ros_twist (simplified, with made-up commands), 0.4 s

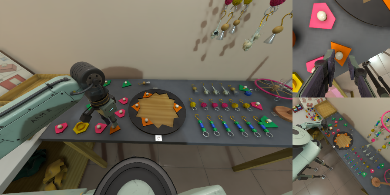R 507 78 65, 1 -3 -100, -74 -68 1, 25. Base. Head -13 45. Camera 235 -18 462, 69 -17 -70, -23 -97 0

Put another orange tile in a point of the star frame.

twist: {linear: {x: 0.001, y: 0.006, z: -0.014}, angular: {x: 0.04, y: 0.02, z: 0.08}}
gripper: {position: 0.025}
cmd_vel: {linear: {x: 0.000, y: 0.000}, angular: {z: 0.000}}
head: {pan: 0.00, tilt: 0.00}
